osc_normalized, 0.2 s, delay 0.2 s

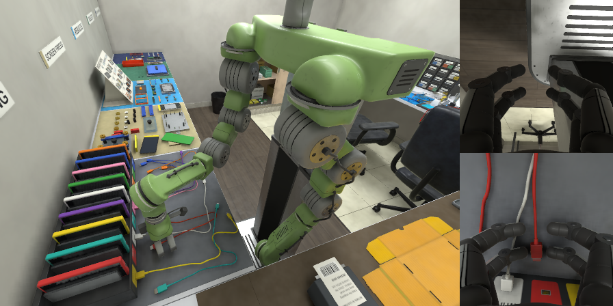R 441 99 825, 2 0 -100, -19 98 0, 25, tips 19 -20 131, 18 20 130, -18 21 130, -18 -20 131. L 18 198 462, -27 0 -96, 0 -100 0, 30, tips 18 23 147, 18 -23 147, -18 -23 147, -18 23 147. Base. Camera 379 489 1495, -29 -72 -63, -94 34 4

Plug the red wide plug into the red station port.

[0.002, 0.002, 0.000, 0.000, 0.000, 0.000, 0.64, 0.000, 0.022, 0.003, 0.000, -0.012, 0.000, 0.000, -0.012, 0.000, 0.000, 0.013, -0.001, 0.000, 0.000, 0.000, 0.000, 0.000, 0.000, 0.52, 0.000, 0.000, 0.000, 0.000, 0.000, 0.000, 0.000, 0.000, 0.000, 0.000, 0.000, 0.000, 0.000, 0.000, 0.000]
